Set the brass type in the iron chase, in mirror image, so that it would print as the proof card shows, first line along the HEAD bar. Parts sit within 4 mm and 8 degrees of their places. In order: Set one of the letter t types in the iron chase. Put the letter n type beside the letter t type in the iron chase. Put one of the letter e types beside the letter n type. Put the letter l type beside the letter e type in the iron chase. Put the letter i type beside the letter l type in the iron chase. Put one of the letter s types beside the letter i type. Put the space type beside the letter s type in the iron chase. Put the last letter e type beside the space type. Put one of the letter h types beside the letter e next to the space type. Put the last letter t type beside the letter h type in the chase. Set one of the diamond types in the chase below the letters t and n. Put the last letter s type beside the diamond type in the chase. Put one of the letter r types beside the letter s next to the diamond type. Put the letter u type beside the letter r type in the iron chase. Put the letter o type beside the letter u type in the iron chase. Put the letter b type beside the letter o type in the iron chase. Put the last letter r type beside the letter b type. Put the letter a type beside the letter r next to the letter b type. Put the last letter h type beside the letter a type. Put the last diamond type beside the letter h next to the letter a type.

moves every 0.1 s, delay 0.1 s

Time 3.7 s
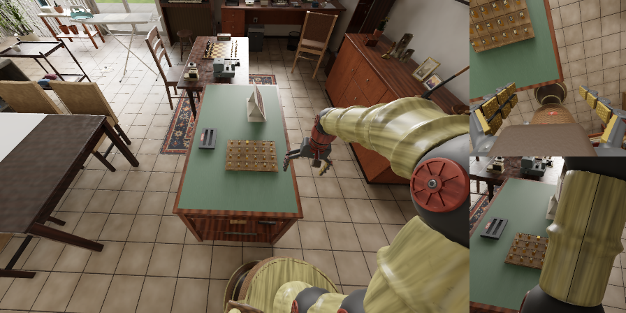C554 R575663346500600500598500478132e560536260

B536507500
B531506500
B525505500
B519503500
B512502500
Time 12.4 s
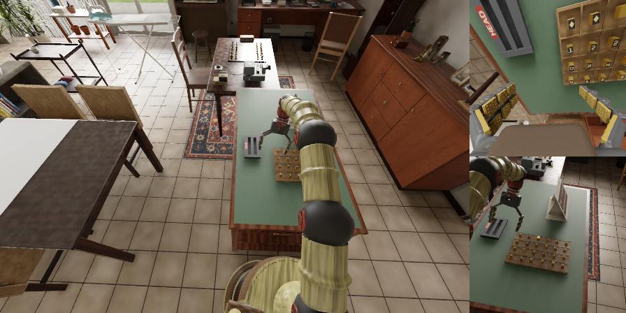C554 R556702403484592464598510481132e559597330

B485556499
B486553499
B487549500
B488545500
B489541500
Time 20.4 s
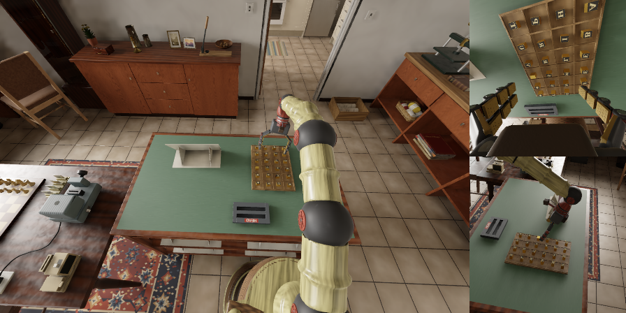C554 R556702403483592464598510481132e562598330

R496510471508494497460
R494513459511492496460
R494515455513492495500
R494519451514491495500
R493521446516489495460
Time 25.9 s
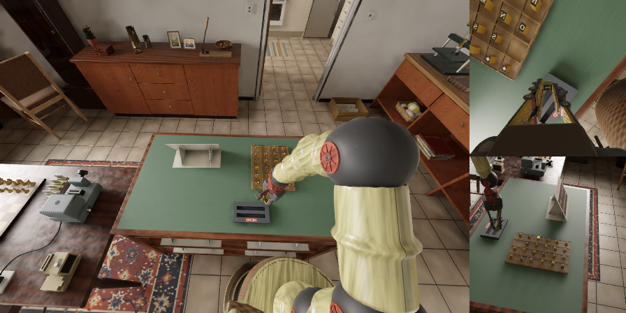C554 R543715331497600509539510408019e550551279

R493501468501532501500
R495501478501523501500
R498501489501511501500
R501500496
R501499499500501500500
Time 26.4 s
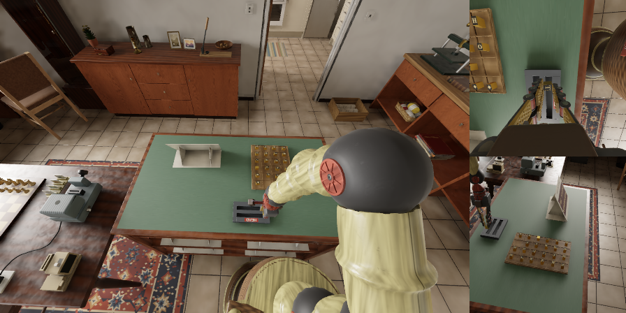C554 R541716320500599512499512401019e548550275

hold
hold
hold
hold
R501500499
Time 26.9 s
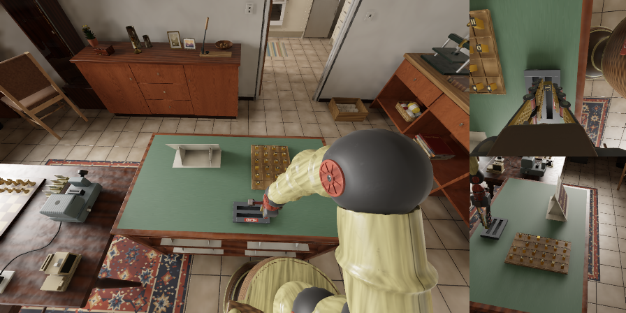C554 R541716320500599512498512401019e547550274

R502502500
R502503500500501500500
R502503500
R501502500
hold
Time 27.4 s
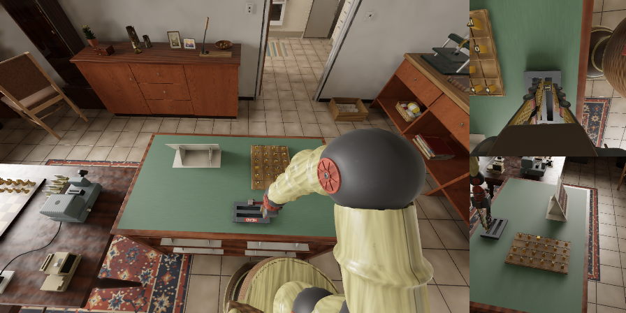C554 R541718320501599512497512401019e547552276

R501499499
hold
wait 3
R501500499
R501502499
R501504499
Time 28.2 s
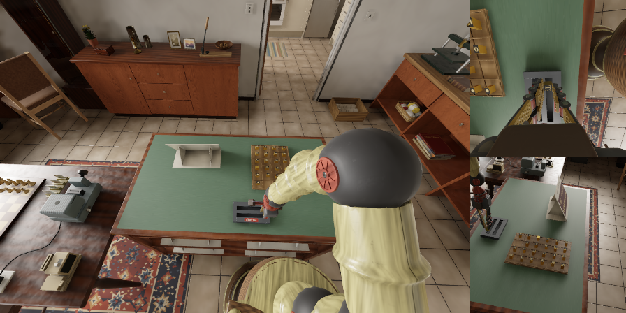C554 R542719320501599512497512401019e547553277

R501504499
R501504499
R500504499
R500504499
R501503499
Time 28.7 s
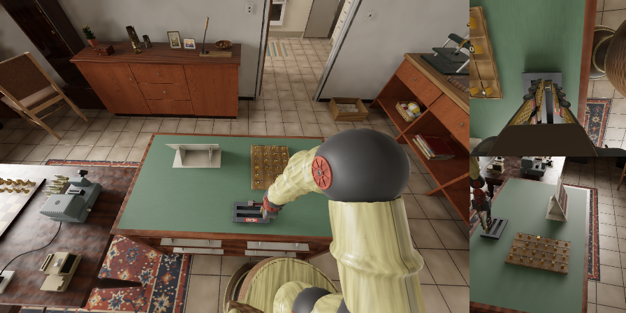C554 R541722320501599512497512401019e547555279

R501502498
R501501497499500500500
R502501498498500500500e500503508
R502502499496500500500
R502503500494500500500
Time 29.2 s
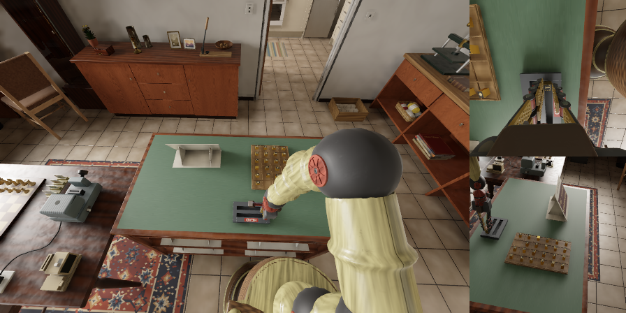C554 R542724320501600510497510401019e547556282

R502504501493500500500
R502504501494500500500
R502501500497500500500
R501499499499500500500
hold
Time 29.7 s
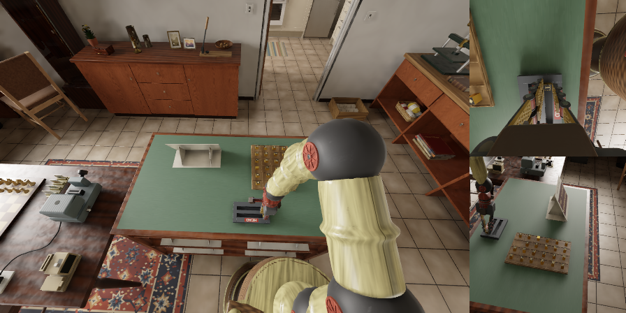C554 R542726321500600500497500400019e547558287

hold
R501498499500500500510
R501498499500500500507
hold
hold
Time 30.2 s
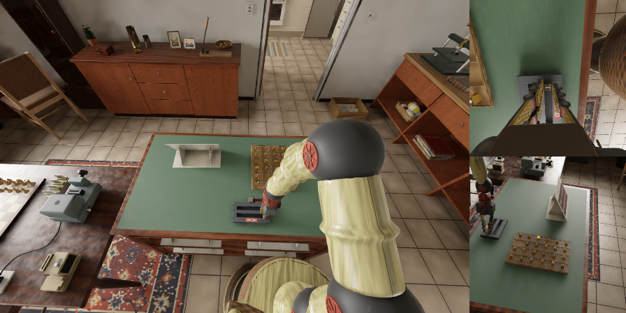C554 R542726321500600500497500400020e547558287

hold
R501499499
hold
hold
hold
R501490499500500500505
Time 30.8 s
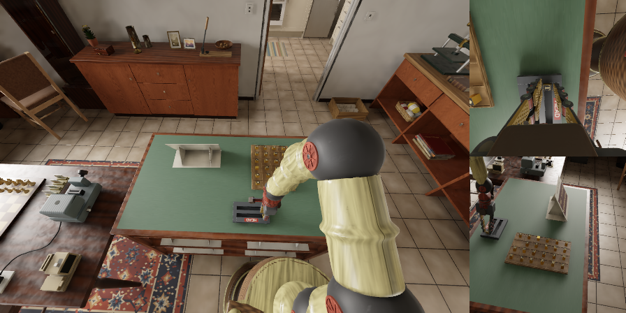C554 R542726321500600500497500400027e547558288

R501482501500498500500
R505478508500493500500
R509480518500485500500
R516487536500472500500
R522495549500462500500
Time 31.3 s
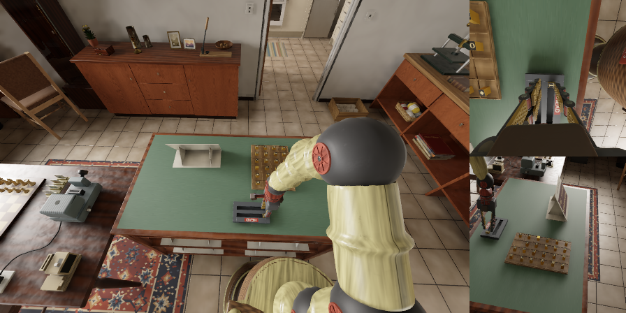C554 R545718327500600500514500401032e550554285

R525500557500457500500
R525500558500455500500
R525500556500454500500
R526499556501454500500
R525500555501455500500
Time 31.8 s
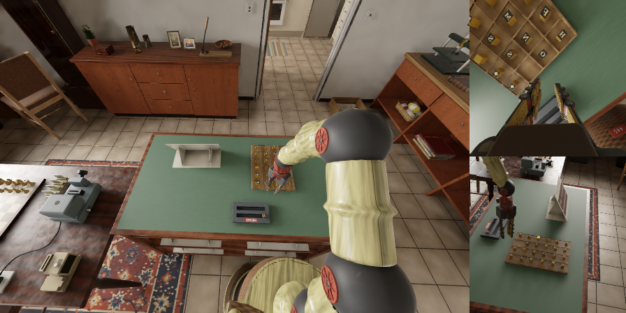C554 R557718357499600499582500443032e557564300

R523501552502459500500
R517503538502469500500
R511504523501480499500
R505503510501490499500
hold
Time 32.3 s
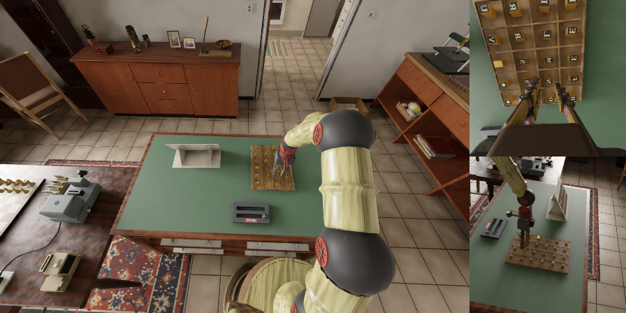C554 R566720378500600499600500497032e561572309

R501499498
hold
hold
hold
hold
hold
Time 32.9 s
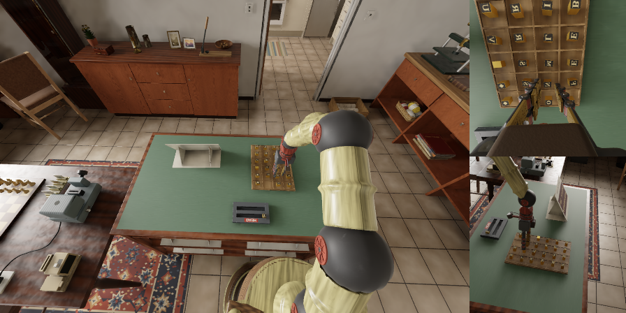C554 R566721379500600500600500498032e561572309

R499498499
hold
hold
hold
R501504499
R501510499
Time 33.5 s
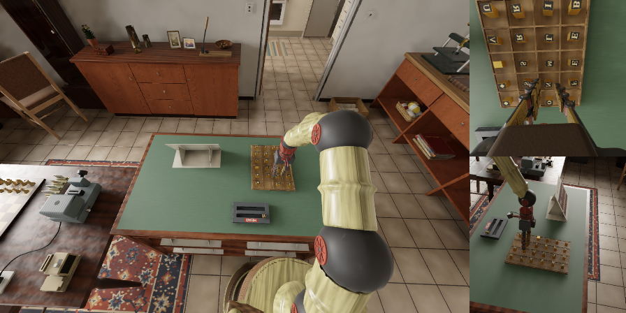C554 R566721379500600500600500498032e561573310

R501511498
R500507499501501500500
R500503498
R500500498500500500500
R501498499
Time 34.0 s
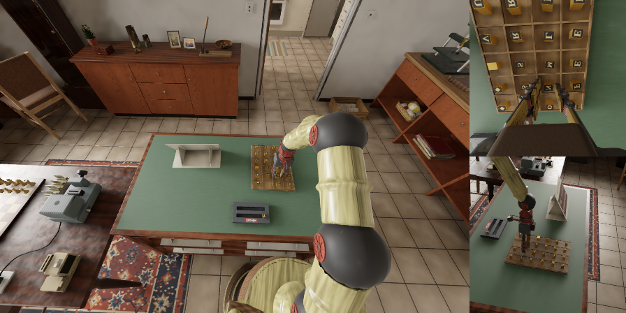C554 R566726379500600500600500497032e561575311

R501498499500500500483
R501498499
hold
hold
hold
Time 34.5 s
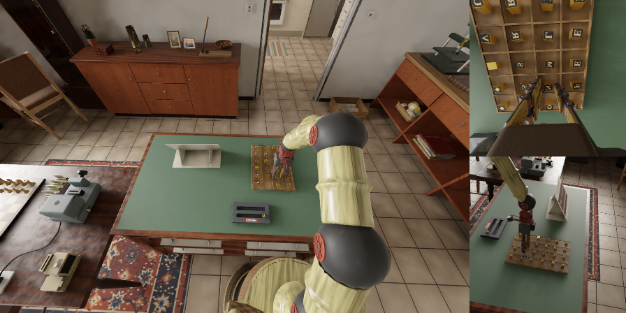C554 R566725379500600500600500497024e561575312

hold
hold
R501499499500500500494
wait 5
R500491499
R500482498
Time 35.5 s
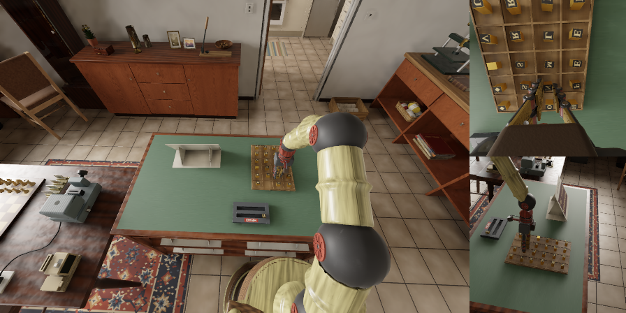C554 R566725379500600500600500497019e561575311

R498474495501503501500
R495472487500509501500
R488479472500520501500
R480490458500531502500
R475497447501538503500
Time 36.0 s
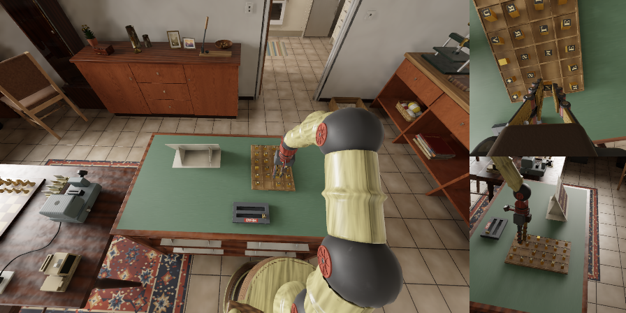C554 R561715368499600501595502469019e558564301

R473498444501542504500
R473499443502543504500
R473500443502543503500
R474500445502541502500
R476499449502539502500
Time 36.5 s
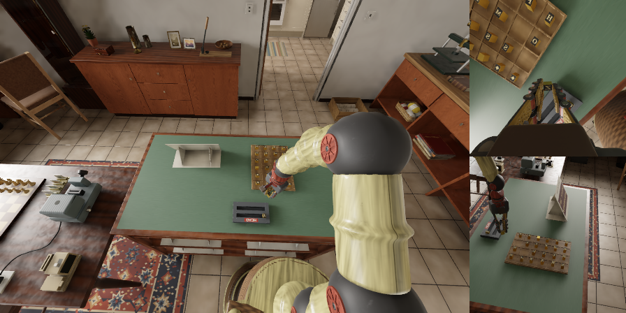C554 R546715338497600509545509411019e551553284

R479500455502534502500
R482502461501529502500
R487503470501523501500
R493505483500514501500
R497506492500506501500
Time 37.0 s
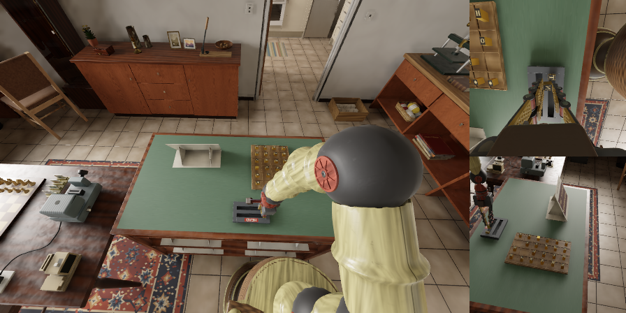C554 R538717321500599512499512401019e546551276

R499505498500502500500
R500501499
R501499498
hold
hold
